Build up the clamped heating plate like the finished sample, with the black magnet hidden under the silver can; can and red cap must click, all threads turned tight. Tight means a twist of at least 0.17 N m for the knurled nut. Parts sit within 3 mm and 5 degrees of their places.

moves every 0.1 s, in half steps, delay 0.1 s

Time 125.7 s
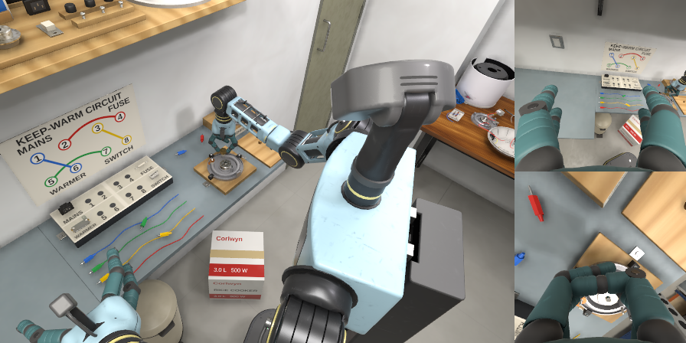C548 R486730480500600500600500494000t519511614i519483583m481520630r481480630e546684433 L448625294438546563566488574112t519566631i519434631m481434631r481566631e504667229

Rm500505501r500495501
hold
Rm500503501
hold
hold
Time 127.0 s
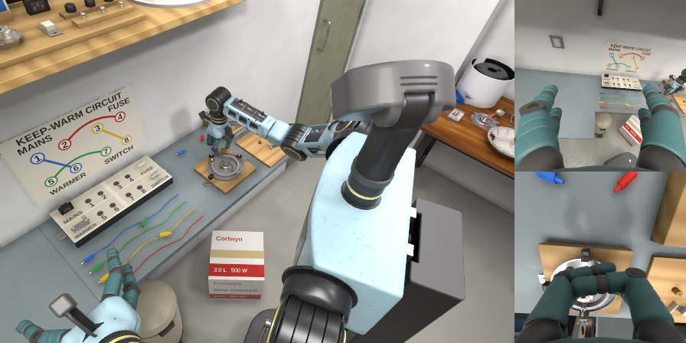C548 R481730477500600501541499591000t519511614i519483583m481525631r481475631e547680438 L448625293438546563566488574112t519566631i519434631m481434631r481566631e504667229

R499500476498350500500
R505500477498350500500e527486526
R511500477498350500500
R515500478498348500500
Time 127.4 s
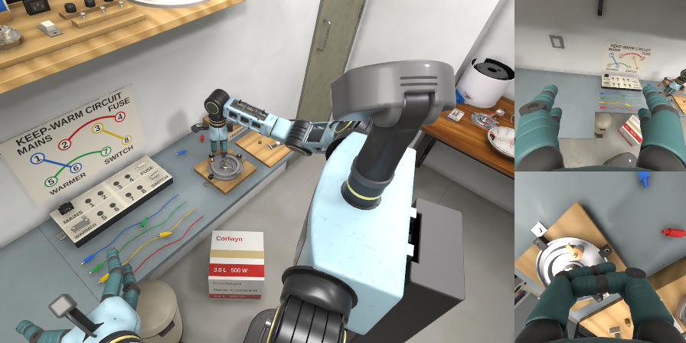C548 R481730474500600501460499592000t519511614i519483583m481525631r481475631e551678442 L448625293438546563566488574112t519566631i519434631m481434631r481566631e504667229

R519500481498348500500
R522500485498350500500
R524498489498350500500
R525498494498350500500
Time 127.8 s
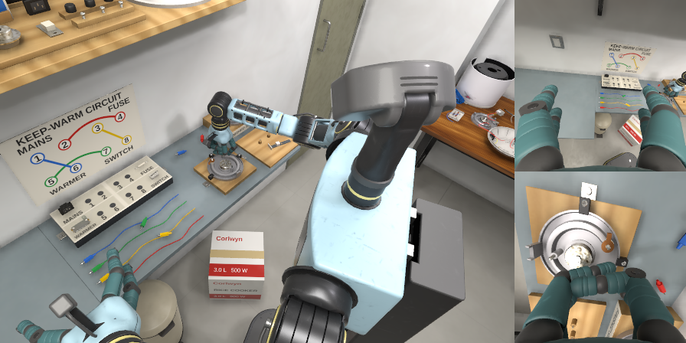C548 R484731471500600501405500532000t519511614i519483583m481525631r481475631e557676446 L448625293438546563566488574112t519566631i519434631m481434631r481566631e504667229

R526498500498350500500
R525500506498350500500
R525500510498348500500
R522498513498348500500
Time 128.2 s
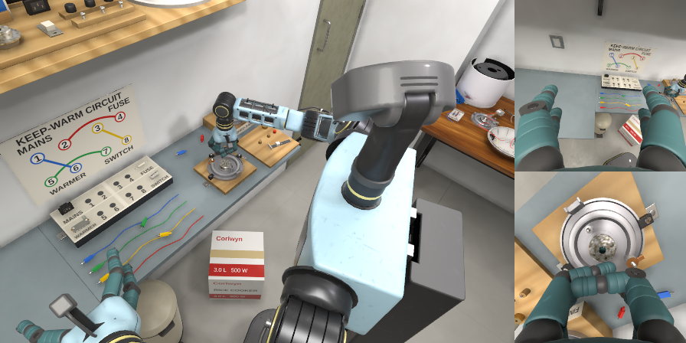C548 R488731471500600500413500451000t519511614i519483583m481525631r481475631e562672450 L448625294438546563566488574112t519566631i519434631m481434631r481566631e504667229

R518498517500350500500
R515498520500350500500
R511500522500350500500
R505498523500348500500
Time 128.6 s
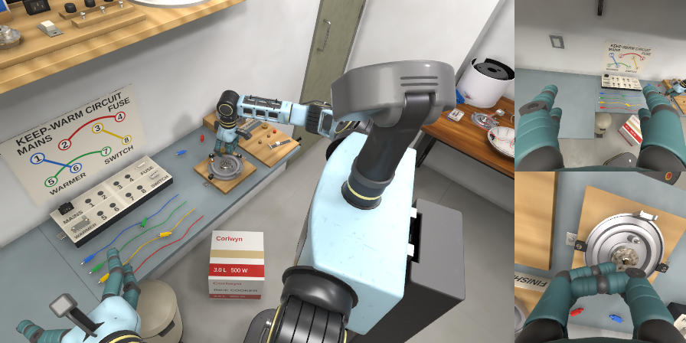C548 R491731474500600500477500403000t519511614i519483583m481525631r481475631e564668453 L448625294438546563566488574112t519566631i519434631m481434631r481566631e504667229

R501498524500348500500
R495498521500348500500
R491498521500350500500
R488498516500356500500
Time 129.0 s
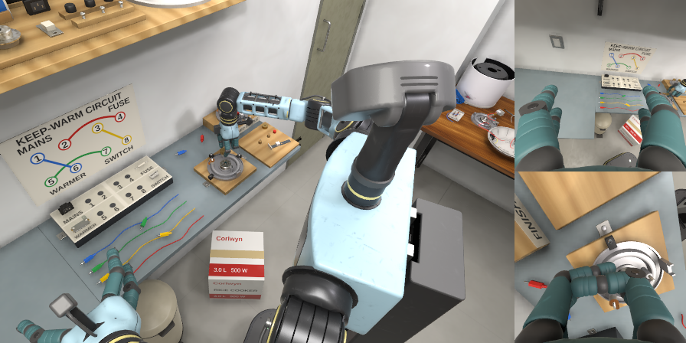C548 R490731478500600500557500418000t519511614i519483583m481525631r481475631e562665454 L448625294438546563566488574112t519566631i519434631m481434631r481566631e504667229

R490498511500396500500
R495498505500440500500
hold
hold
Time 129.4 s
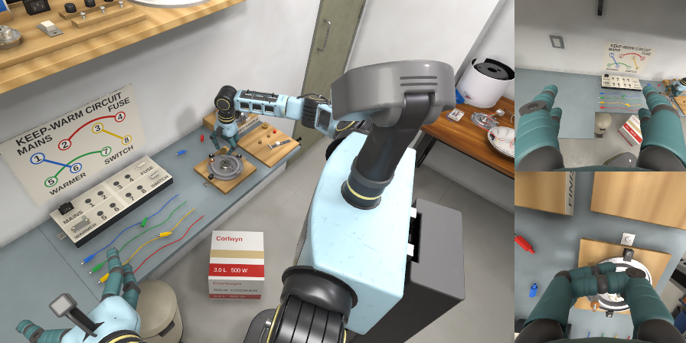C548 R488731480501600500587499451000t519511614i519483583m481525631r481475631e559664454 L448625294438546563566488574112t519566631i519434631m481434631r481566631e504667229

hold
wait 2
Rm500497501r500503501
Rm500493499r500506499
Rr500507499
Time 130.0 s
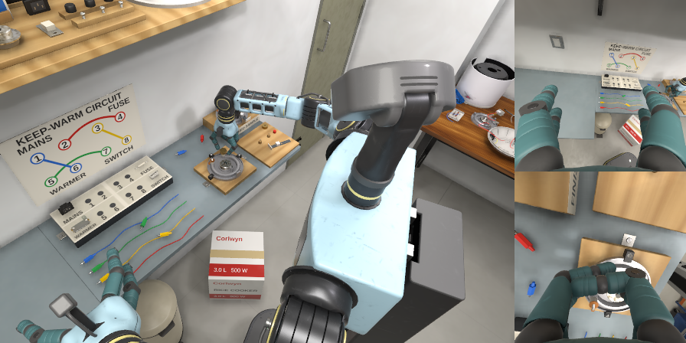C548 R488731480501600500588499452000t519511614i519483583m481523631r481477631e559664454 L448625294438546563566488574112t519566631i519434631m481434631r481566631e504667229

Rm500493498r500507498
Rm500493499r500506499
Rm500494499r500507498
Rm500494498
Rm500494498
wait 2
R507500495502546502500
